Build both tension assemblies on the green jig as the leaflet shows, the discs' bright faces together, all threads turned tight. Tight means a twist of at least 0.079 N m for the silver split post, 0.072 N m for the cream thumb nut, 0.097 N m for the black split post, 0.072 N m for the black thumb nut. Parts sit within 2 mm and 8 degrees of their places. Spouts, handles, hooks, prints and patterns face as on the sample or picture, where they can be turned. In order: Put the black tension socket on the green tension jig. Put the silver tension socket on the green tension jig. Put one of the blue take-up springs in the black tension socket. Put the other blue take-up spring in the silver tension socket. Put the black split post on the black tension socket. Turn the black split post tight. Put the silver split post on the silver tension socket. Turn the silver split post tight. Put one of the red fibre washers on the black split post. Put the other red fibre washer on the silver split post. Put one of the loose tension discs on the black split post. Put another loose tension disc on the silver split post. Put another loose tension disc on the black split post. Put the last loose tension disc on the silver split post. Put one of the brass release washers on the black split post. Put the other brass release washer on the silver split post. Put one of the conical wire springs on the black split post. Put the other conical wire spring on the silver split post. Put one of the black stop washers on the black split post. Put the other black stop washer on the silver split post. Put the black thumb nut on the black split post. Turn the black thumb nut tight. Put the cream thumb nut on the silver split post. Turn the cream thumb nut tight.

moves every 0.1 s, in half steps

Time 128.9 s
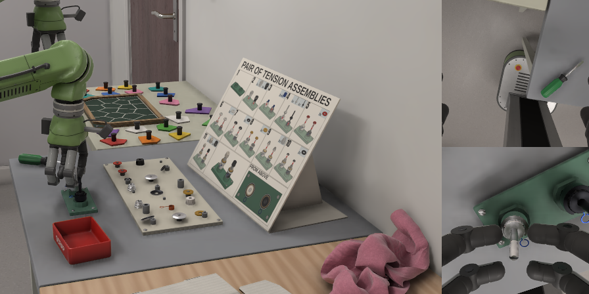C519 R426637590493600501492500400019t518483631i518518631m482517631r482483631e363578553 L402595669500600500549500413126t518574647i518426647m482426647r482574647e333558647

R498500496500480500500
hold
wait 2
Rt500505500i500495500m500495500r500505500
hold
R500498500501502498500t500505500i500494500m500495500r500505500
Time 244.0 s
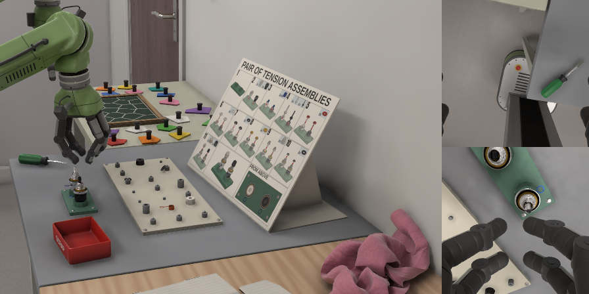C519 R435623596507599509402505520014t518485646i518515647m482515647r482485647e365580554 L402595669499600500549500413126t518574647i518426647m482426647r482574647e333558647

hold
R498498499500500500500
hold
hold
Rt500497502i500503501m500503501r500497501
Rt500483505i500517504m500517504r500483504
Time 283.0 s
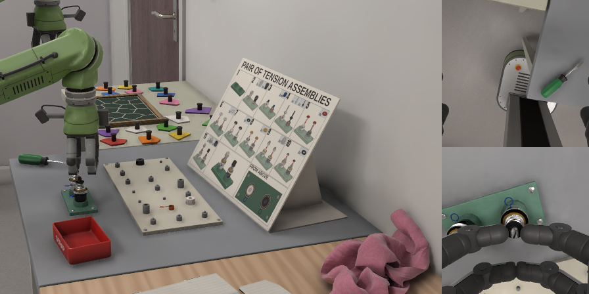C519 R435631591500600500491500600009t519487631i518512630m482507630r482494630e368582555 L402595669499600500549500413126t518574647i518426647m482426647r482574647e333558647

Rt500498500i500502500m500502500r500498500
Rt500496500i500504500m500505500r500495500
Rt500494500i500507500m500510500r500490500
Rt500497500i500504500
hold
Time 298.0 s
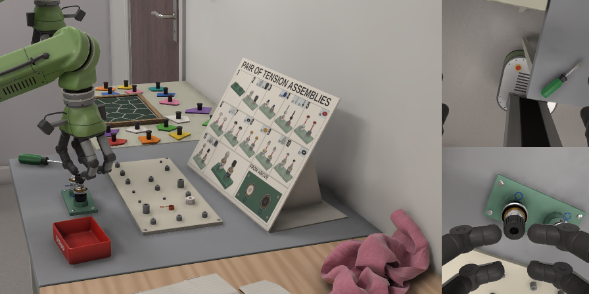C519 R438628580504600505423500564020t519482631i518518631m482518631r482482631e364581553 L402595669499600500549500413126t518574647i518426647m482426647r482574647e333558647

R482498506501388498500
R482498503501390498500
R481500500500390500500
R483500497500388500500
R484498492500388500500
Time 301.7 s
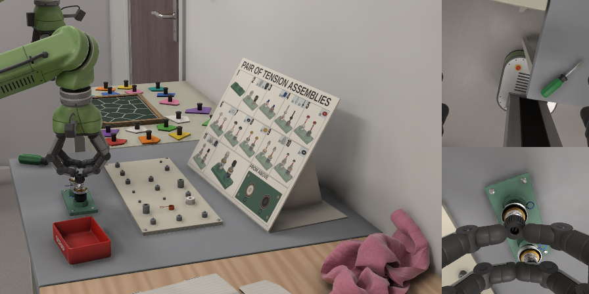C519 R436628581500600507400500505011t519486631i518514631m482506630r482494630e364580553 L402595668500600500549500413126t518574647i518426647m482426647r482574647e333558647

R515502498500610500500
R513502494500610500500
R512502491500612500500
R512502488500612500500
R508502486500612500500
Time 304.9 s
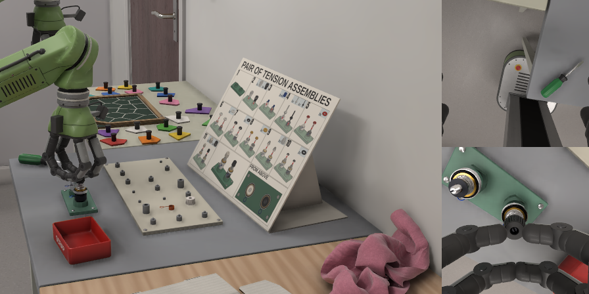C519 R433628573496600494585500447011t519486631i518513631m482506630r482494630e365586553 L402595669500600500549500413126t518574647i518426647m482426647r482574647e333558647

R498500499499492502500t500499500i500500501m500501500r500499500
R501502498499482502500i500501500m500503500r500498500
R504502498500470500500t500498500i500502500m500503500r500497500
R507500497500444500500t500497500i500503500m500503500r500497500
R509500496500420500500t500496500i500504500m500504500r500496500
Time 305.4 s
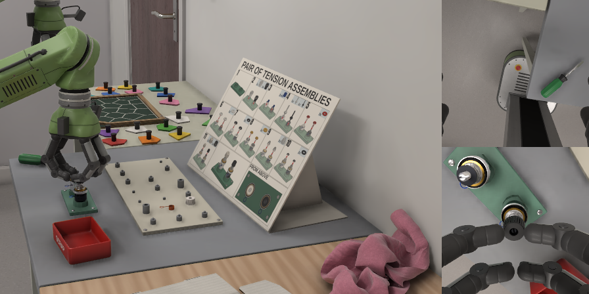C519 R435628572498600493597501476016t519484631i518516632m482509630r482491630e365585554 L402595669499600500549500413126t518574647i518426647m482426647r482574647e333558647

R513498498500402500500t500495500i500505500m500509501r500491501
R513498501501392498500t500499500i500502500
R516498505501388498500i500500499
R512500507500388500500
R510498511500390500500
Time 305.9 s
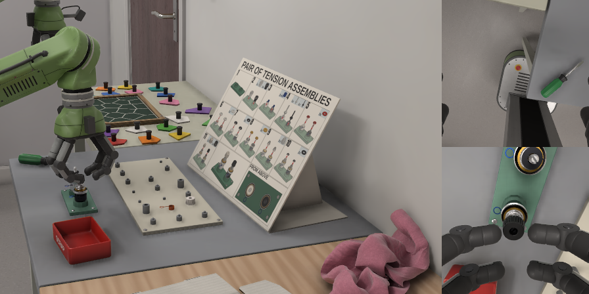C519 R439628573504600494574501567020t519482631i518518631m482518631r482482631e365585554 L402595669499600500549500413126t518574647i518426647m482426647r482574647e333558647

R509498512500388500500
R508498514501388498500
R502500515501388498500
R498498515501390498500
R495498516500390500500
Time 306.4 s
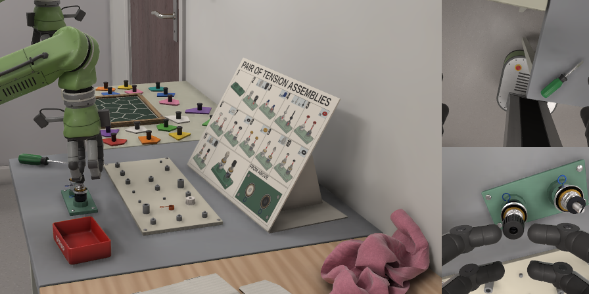C519 R440628578507600501483500599020t519482631i518518631m482518631r482482631e364583553 L402595669499600500549500413126t518574647i518426647m482426647r482574647e333558647

R492500514500388500500
R489500514500388500500
R488498512500388500500
R485498509500388500500
R482498506501390498500
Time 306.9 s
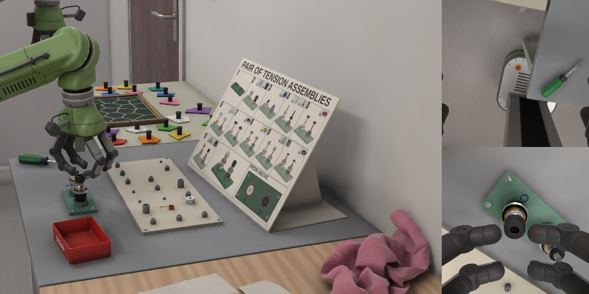C519 R437628581503600506407500538020t519482631i518518631m482518631r482482631e364582553 L402595669499600500549500413126t518574647i518426647m482426647r482574647e333558647

R482500503501388498500
R482500498500388500500
R482498496500388500500
R484498492500388500500
R485500491500388500500
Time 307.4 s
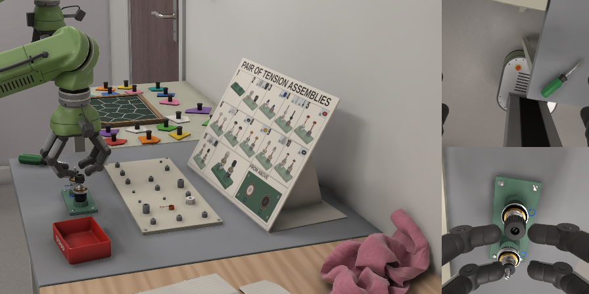C519 R433628580496600506419500442020t519482631i518518631m482518631r482482631e363578553 L402595669499600500549500413126t518574647i518426647m482426647r482574647e333558647

R487500487500388500500
R489498487500390500500
R492498486500396500500
R495500485500406500500
R497500489500428500500
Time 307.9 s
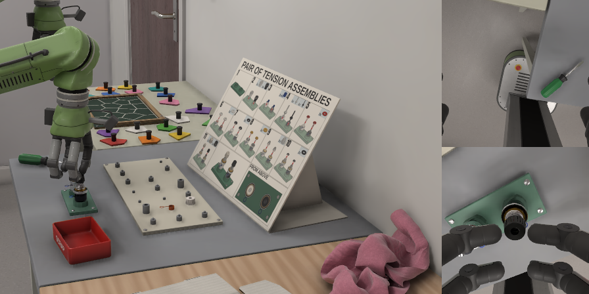C519 R431628577492600500497500400020t519482631i518518631m482518631r482482631e363574553 L402595669499600500549500413126t518574647i518426647m482426647r482574647e333558647

R498498492500454500500
R498498496500478500500
hold
hold
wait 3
R499500502
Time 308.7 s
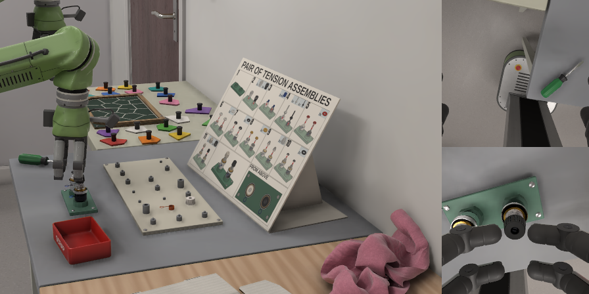C519 R431628576492600499511500401020t519482631i518518631m482518631r482482631e363573553 L402595669500600500549500413126t518574647i518426647m482426647r482574647e333558647

hold
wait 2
Rt500507500i500495500m500495500r500505500
R498498499501502498500
Ri500495500m500495500r500505500
R498500499500504500500t500499500i500499500m500494500r500505500
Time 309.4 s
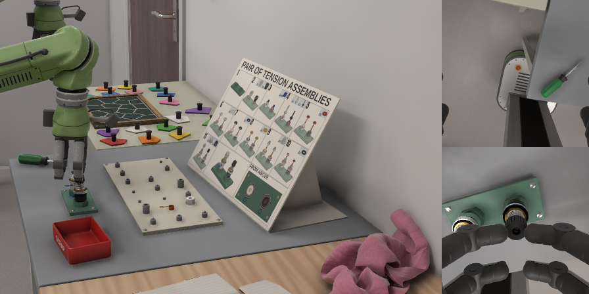C519 R431628576493600499510500401012t519487632i518515631m482514631r482486631e363573553 L402595669499600500549500413126t518574647i518426647m482426647r482574647e333558647

Rt500499499m500495500r500505500
R498500499500504500500m500494500r500505500
R498500499500506500500m500494500r500505500
R497500501500510500500m500499499r500501499
R499500502500520500500t500503498i500495497m500497497r500503497
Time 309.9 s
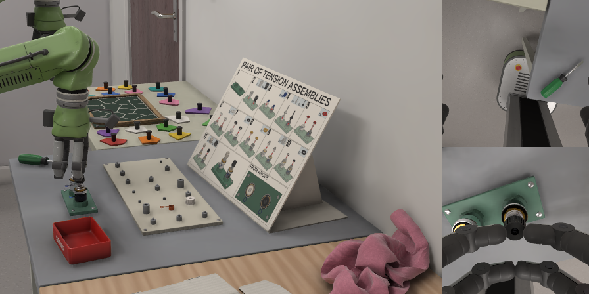C519 R431628576493600500505500400012t519486631i518515631m482507631r482492631e363574553 L402595669499600500549500413126t518574647i518426647m482426647r482574647e333558647

R498500503500532500500t500504498i500494497m500496496r500504496
R500500507500556500500t500504498i500494497r500505497
R502498513500578500500i500493497m500496498
R503500514500596500500t500505498m500495498r500505498
R506500513500606500500t500506497i500491496m500494497r500506497
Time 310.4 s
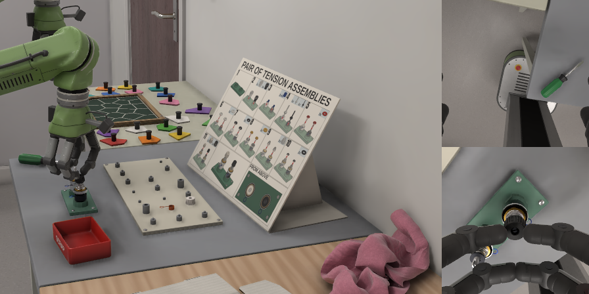C519 R432628579494600504451500413012t519486631i518514631m482506629r482494629e363576553 L402595669500600500549500413126t518574647i518426647m482426647r482574647e333558647

R510500511500610500500
R513500510502610501500t500507497i500489495m500493496r500507496
R513500506502612501500
R514500504500612500500t500508496i500488494m500491495r500509495
R514500499500612500500
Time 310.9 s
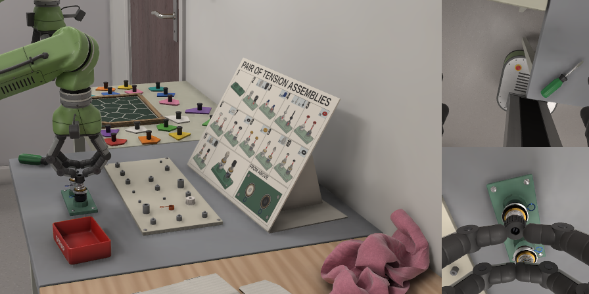C519 R435628581500600508400500494011t519487631i518514631m482506629r482494629e364580553 L402595668500600500549500413126t518574647i518426647m482426647r482574647e333558647

R515500498500612500500
R513502494500612500500
R512502491500610500500
R509502489500610500500
R508502486500610500500
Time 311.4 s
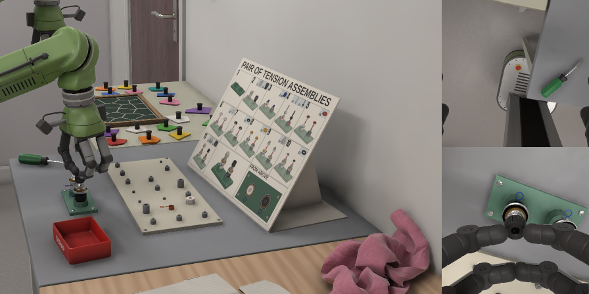C519 R439628579506600504441500581011t519487631i518514631m482506629r482494629e364583553 L402595668500600500549500413126t518574647i518426647m482426647r482574647e333558647

R505502484500612500500
R502502485500612500500
R498502485500610500500
R496502483500610500500
R493502484500612500500
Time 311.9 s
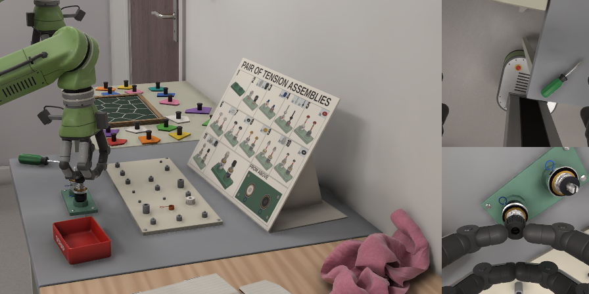C519 R440628575507600497536500593011t519487631i518514631m482506629r482494629e365584553 L402595668500600500549500413126t518574647i518426647m482426647r482574647e333558647

R489502487500612500500
R486502489500612500500
R485502491500610500500
R484502492500612500500
R483502497500610500500
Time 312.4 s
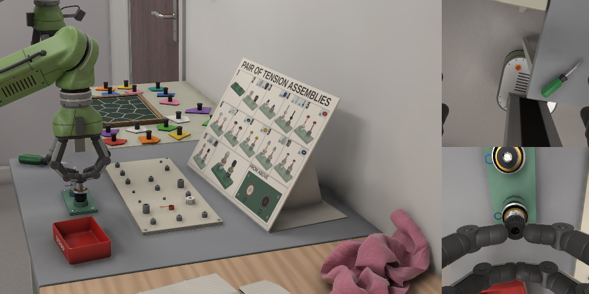C519 R436628572502600493598500519011t519487631i518514631m482506629r482494629e365585553 L402595669500600500549500413126t518574647i518426647m482426647r482574647e333558647

R484502500500604500500
R486502501499594502500
R489502503499570502500
R492502502500544500500
R496502500500522500500
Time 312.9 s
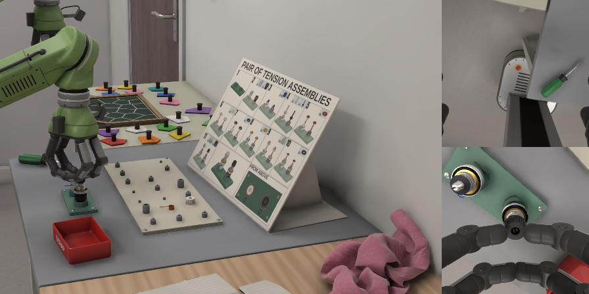C519 R433628573497600494587500450011t519487631i518514631m482506629r482494629e365586553 L402595669500600500549500413126t518574647i518426647m482426647r482574647e333558647

hold
hold
R498500499500500500500
hold
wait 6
Rt500507496m500493495r500507495
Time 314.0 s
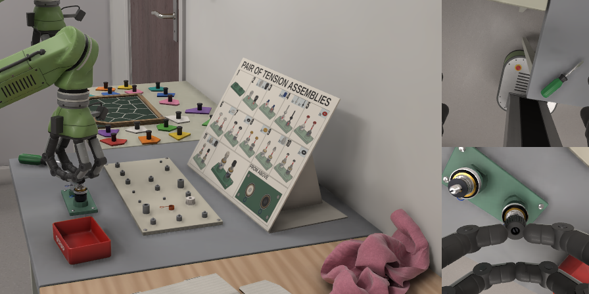C519 R433628573496600494585500447011t519487631i518514631m482506629r482494629e365586553 L402595669500600500549500413126t518574647i518426647m482426647r482574647e333558647

R498500499500498500500t500503498i500494497m500497498r500503498
R500500500500494500500t500499500i500500501m500501500r500499500
R501502498500482500500i500501500m500502500r500498500
R504502498498468499500t500498500i500502500m500503500r500497500
R507500497498444499500t500497500i500503500m500503500r500497500
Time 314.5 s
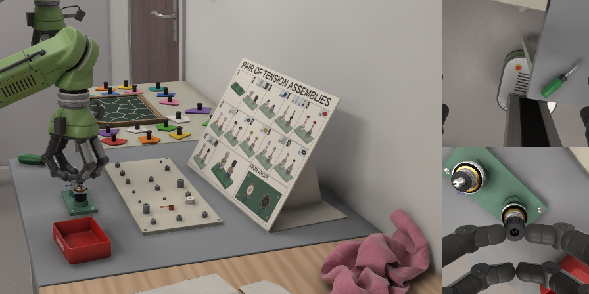C519 R434629573497600494591500458013t519486631i518515631m482508629r482492629e365586553 L402595669500600500549500413126t518574647i518426647m482426647r482574647e333558647

R511500497500420500500t500496500i500504500m500504500r500496500
R513498498500402500500t500495500i500505500m500509501r500491501
R513498501500392500500t500498500i500502500
R514498504500390500500i500500499m500506501
R512500507500388500500t500501500
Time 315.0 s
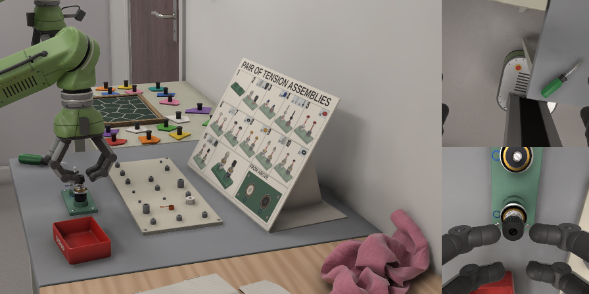C519 R438628573504600494586500551022t519481631i518519631m482517631r482482630e365585553 L402595669499600500549500413126t518574647i518426647m482426647r482574647e333558647

R510500511501388498500
R509500512501388498500i500499500
R506498513500388500500
R502498515500390500500
R498498518500388500500
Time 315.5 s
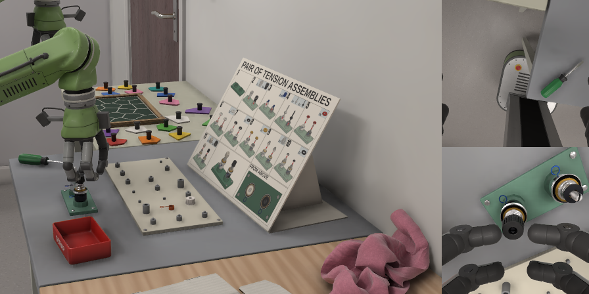C519 R440629577507600500503500600020t519482631i518518631m482518631r482482630e365584553 L402595669499600500549500413126t518574647i518426647m482426647r482574647e333558647

R495500516501388498500
R492498514501390498500
R490498513500390500500
R487498511500388500500
R485500509501388498500
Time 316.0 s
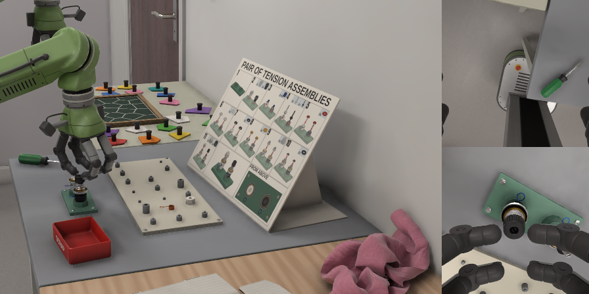C519 R438628580504600506423500564020t519482631i518518631m482518631r482482630e364582553 L402595669499600500549500413126t518574647i518426647m482426647r482574647e333558647

R482500506501388498500
R483498504500388500500
R482498498500388500500
R482500496500390500500
R481500493501390498500
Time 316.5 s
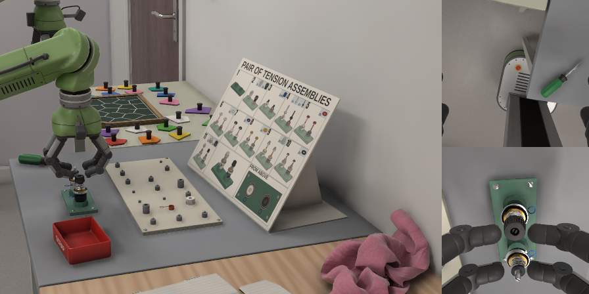C519 R434629581497600507405500469020t519482631i518518631m482518631r482482630e364580553 L402595669499600500549500413126t518574647i518426647m482426647r482574647e333558647

R485498491501388498500
R488498488500388500500
R489500487500390500500
R492500486500396500500
R495498485501406498500
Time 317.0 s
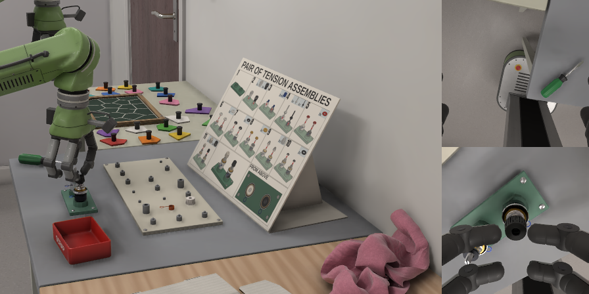C519 R431629578492600502482500402020t519482631i518518631m482518631r482482630e363576553 L402595669499600500549500413126t518574647i518426647m482426647r482574647e333558647

R497498489501428498500
R498500492500454500500
R499500494498478499500
hold
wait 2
R499498502500502500500t500505500i500495500m500495500r500505500
